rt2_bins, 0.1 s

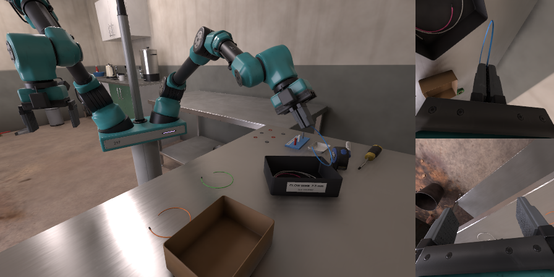R 551 -328 203, 0 0 -100, 20 98 0, 94. L 928 252 198, 65 3 -76, 71 35 62, 2. Camera 1243 -208 363, -82 44 -37, 49 87 -4

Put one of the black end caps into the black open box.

0 128 128 128 128 128 128 0 129 130 117 127 130 129 255
